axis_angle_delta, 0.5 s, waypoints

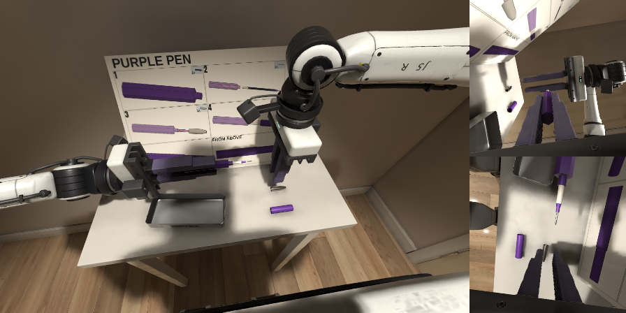R 380 -144 72, 1 0 -100, 100 0 1, 18. L 379 7 131, 0 -100 0, 0 0 100, 15. Base. Head -8 50. Camera 146 -11 433, 64 -9 -77, -14 -99 0

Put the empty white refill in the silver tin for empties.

right position: 0.0 4.6 6.5; rotation: -0.72 0.69 -0.03 0.4
left position: 0.0 0.0 0.0; gripper: 0.8
base: 0.0 0.0 0.0
